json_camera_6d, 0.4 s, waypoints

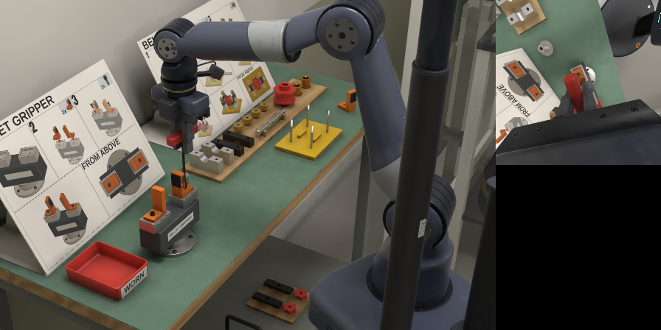R -129 -40 1623, 1 85 53, 79 33 -52, 17. Base. Camera 1934, 1 -85 -53
{"arm": {"position": [-0.129, -0.040, 1.623], "rotation": [0.618, -0.423, 0.662, 0.786, 0.327, -0.525], "gripper": 0.017}, "base": [0.000, 0.000, 0.000]}

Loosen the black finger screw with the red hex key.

{"arm": {"position": [-0.129, -0.040, 1.623], "rotation": [0.453, -0.480, 0.751, 0.892, 0.239, -0.385], "gripper": 0.000}, "base": [0.000, 0.000, 0.000]}
